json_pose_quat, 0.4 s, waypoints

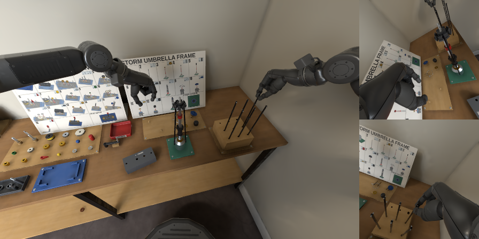R 534 -285 255, 1 32 -95, 98 17 7, 0, tips 15 41 125, 16 55 126, 6 44 66, -10 41 60, -21 40 54. L 537 138 223, 0 0 -100, -57 82 0, 20, tips 15 -22 124, 15 -71 125, 6 -44 75, -10 -40 66, -21 -39 59. Base. Head 1 44. Camera 111 1 592, 67 1 -74, 2 -100 0
{"right": {"position": [0.534, -0.285, 0.255], "rotation": [0.097, -0.632, -0.758, -0.128], "gripper": 0.000, "thumb": [0.015, 0.041, 0.125], "index": [0.016, 0.055, 0.126], "middle": [0.006, 0.044, 0.066], "ring": [-0.010, 0.041, 0.060], "little": [-0.021, 0.040, 0.054]}, "left": {"position": [0.537, 0.138, 0.223], "rotation": [0.000, -0.298, 0.955, -0.002], "gripper": 0.020, "thumb": [0.015, -0.022, 0.124], "index": [0.015, -0.071, 0.125], "middle": [0.006, -0.044, 0.075], "ring": [-0.010, -0.040, 0.066], "little": [-0.021, -0.039, 0.059]}, "base": [0.000, 0.000, 0.000], "head": [0.019, 0.766]}

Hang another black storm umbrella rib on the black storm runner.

{"right": {"position": [0.545, -0.280, 0.309], "rotation": [0.096, -0.618, -0.770, -0.123], "thumb": [0.016, 0.048, 0.123], "index": [0.017, 0.048, 0.124], "little": [-0.021, 0.041, 0.054]}, "left": {"position": [0.537, 0.139, 0.223], "thumb": [0.015, -0.021, 0.125], "middle": [0.006, -0.043, 0.074], "ring": [-0.010, -0.041, 0.067]}, "head": [0.017, 0.765]}
